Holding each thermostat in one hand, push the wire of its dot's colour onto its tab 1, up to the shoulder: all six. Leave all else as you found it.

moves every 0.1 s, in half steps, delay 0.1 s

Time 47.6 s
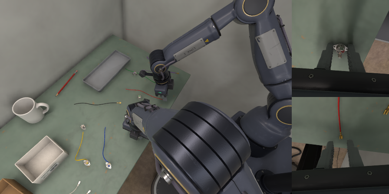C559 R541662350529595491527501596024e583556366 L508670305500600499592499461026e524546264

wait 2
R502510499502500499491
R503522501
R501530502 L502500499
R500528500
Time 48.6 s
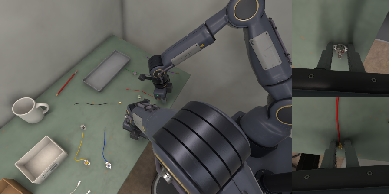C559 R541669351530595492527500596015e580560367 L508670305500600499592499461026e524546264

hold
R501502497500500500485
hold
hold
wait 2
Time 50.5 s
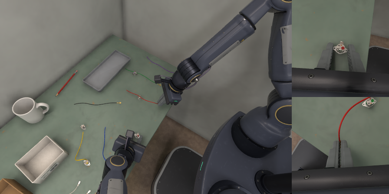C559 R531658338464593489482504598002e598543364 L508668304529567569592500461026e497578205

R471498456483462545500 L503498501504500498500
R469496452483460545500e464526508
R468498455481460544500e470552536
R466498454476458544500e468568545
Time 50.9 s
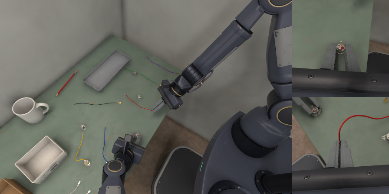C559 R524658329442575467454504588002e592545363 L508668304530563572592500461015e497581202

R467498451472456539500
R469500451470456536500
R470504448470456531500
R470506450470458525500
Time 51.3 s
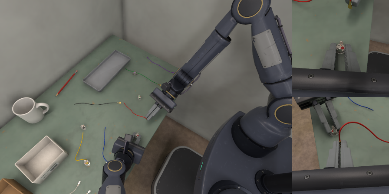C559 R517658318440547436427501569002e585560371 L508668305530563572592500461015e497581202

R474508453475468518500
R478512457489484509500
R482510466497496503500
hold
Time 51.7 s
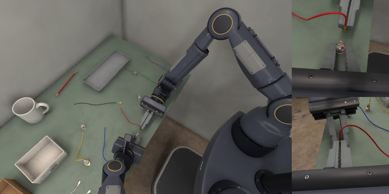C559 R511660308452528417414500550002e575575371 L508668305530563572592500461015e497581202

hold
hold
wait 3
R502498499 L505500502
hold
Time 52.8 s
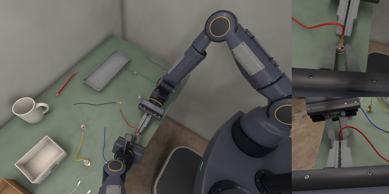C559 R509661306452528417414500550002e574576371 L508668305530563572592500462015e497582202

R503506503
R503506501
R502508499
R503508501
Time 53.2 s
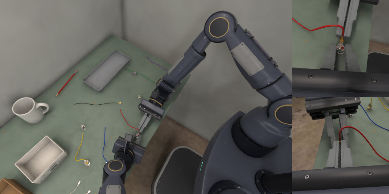C559 R510662307452528417414500550002e573577371 L508668305530563572592500462015e497582202

hold
hold
R502504499
R500500500502500499511
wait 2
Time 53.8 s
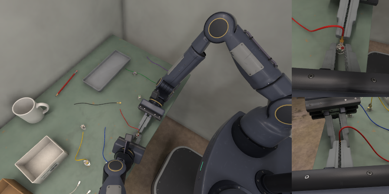C559 R510662307452528417413500550002e573578371 L508668305530563572592500462015e497582202

hold
hold
hold
hold
R501492497
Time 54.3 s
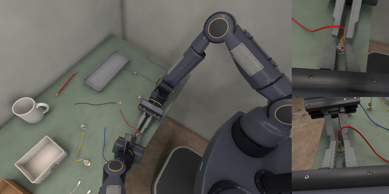C559 R509663307452528417413500550013e573578371 L508668305530563572592500462015e497582202

R499488494
R499488494
R499492494
hold
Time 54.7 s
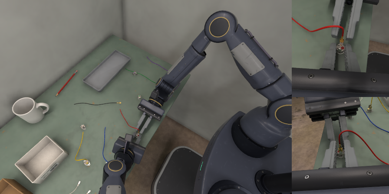C559 R509661306452529417414500550013e573576370 L508668305530563572592500462015e497582202

hold
R503498501500500500487
hold
hold
hold
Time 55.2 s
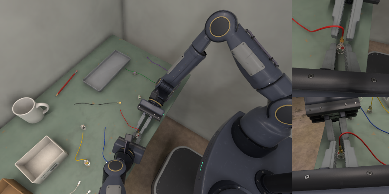C559 R509661306452529417414500550013e573576370 L508668305530563572592500462015e497582202

hold
hold
hold
R503506501499502503500
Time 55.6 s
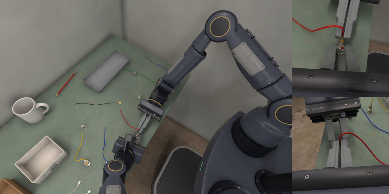C559 R509660306452529417413500550002e573576370 L508668305530563572592500462015e497582202

R503512501495502504500
R503520503
R503526503
R505532502
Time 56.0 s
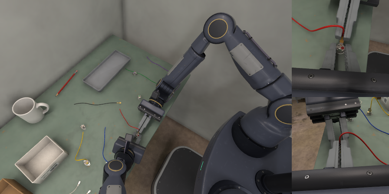C559 R509661306451524416414500551003e573579372 L508668305530563572592500462015e497581202

R505536502
R505536502506500495500
R505536502
hold
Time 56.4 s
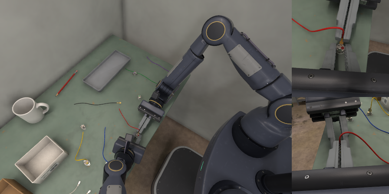C559 R509662306451521416414499550003e573582373 L508668305530563572592500462015e497582202

R505536502
hold
hold
R503522501
R502510499
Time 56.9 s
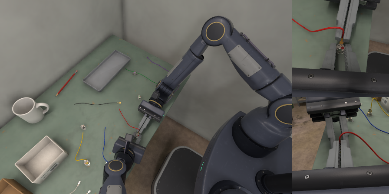C559 R509662306451520415413499550003e573583373 L508668305530563572592500462015e497582202

R500500500
R500492500
R500490500 L502500499
R502490499
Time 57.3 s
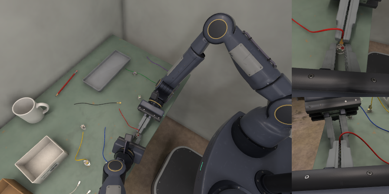C559 R509662306451527417414500550003e573579371 L508668305530562572592500461015e497582202

hold
hold
hold
R502500499
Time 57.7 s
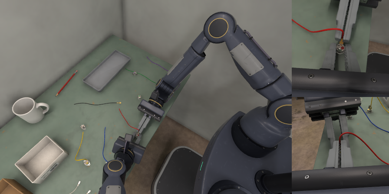C559 R509662306451527417414500551002e573578371 L508667305530562572592500461015e497582202

R502504499498500501512 L502504499498500501510
L502504499498500501508
hold
hold
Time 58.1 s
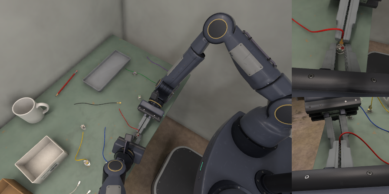C559 R509662306451526417414500550005e573579371 L508668305530563572592500461016e497582202

R503500501
hold
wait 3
R516490526
R530480550502502499500
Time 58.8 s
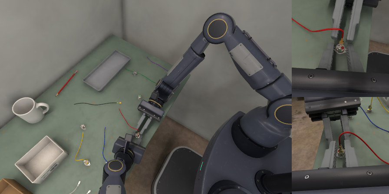C559 R509662306451526417414500551014e573579371 L508668305530563572592500461023e497581202

R534470566505510497500e542450514
R528466566513520494500 L501498497
R509472549521534488500 L497494484
R494484529529546482510 L489488467500500500507
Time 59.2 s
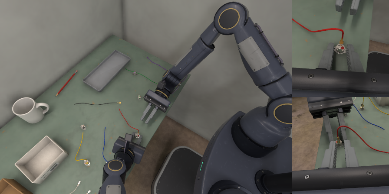C559 R515657318446531422418500557014e582569374 L508668305530563572592500461023e497581202

R483494516533544476500 L483482453
R478500519533540472500 L476476447498502501500
R470502520532538468500 L466472454491504504500
R469504523528538465500 L455472470480508509500
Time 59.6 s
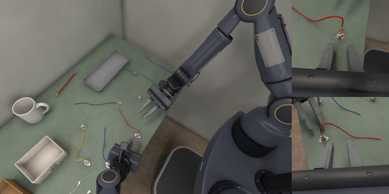C559 R511655324433556451439496579024e587555369 L505664296530563571592500461023e501578195

R464504527526538462500 L445478495474510514500
R459502530525538458500 L439484515473512517500
R458502533519534456500 L433490526473512517500
R456504533516534453500 L425492532473512517500
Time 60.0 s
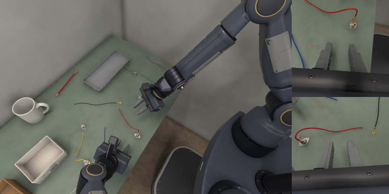C559 R503656329443580481461493592024e581546354 L493660293528576558589501455030e503565205

R457506540511530451500e450548497 L424496535474510516500
R459506534508526450500e437560487 L424496535474508516500
R464506532505524449500e430572482 L425496534473508517500
R467506533504522447500e422586470 L426496536471510518500
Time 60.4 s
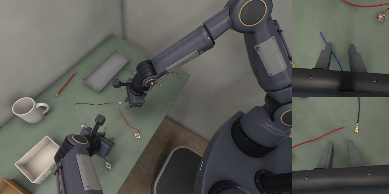C559 R494657336472596498479496598024e572555353 L477659300523589540585502448030e501562224

R473508528502516453500e426590459 L430498534471510518500
R478508523501512460500e432598457 L431498532471510518500
R483504516502510466500e441602459 L438500528473510519500
R489506514502510471500e450608453 L445504525474508521500
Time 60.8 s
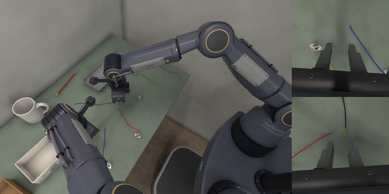C559 R487659342507600501491500600024e557573346 L461659308513597519581500441030e500567243

R494510511503508477500 L456508518477508517500
R498514510502504486500 L469516514482506513500
R503512505503502492500 L480518509489504509500
hold
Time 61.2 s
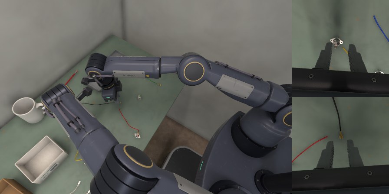C559 R484661344524597500496501600024e548593336 L450661312502600502578499437030e501575258

R504500500
hold
R504500500500500500500
hold
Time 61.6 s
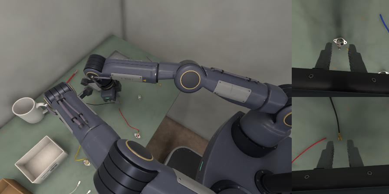C559 R484662345526597501497500600024e547597333 L449662313500600500577500436030e502577260

R505498497
hold
hold
R506510499500498500491 L502510499500500500497
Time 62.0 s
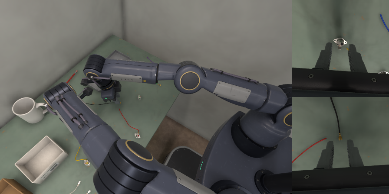C559 R484662344526597501497500600024e547598333 L449662313500600500577500436030e502577260

R506524499 L502524499
R506530499500498500500 L502530499500498500500
R506528499 L502528499
R506520499 L502518499
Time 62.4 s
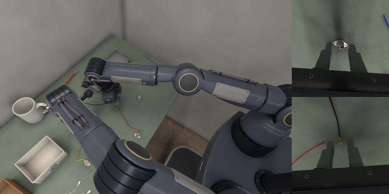C559 R485667344526597501496500600021e547600332 L449666313501600500577500437030e501579261

R504512500 L504512500
hold
R505500497
L502498499
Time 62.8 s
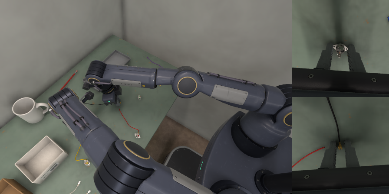C559 R485670345526597501496500600015e547603332 L449669313500600500578500437027e501581261

hold
R505500497500500500485 L502498499501500502473
hold
hold
hold
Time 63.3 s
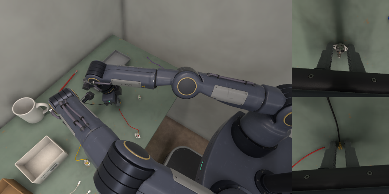C559 R485670344526596501495500600009e546603331 L449669313500600501578501437019e501580261

hold
hold
R507496501
R506478499499500503500
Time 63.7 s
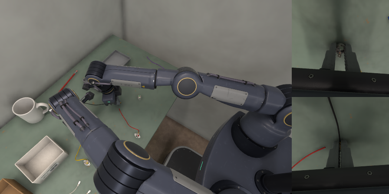C559 R484670344526596501495500600002e546603331 L449669313500600501578501437015e501581261

R504458498500498504500
R501456497500498513500
R500472496498498521500
R500480496498498529500
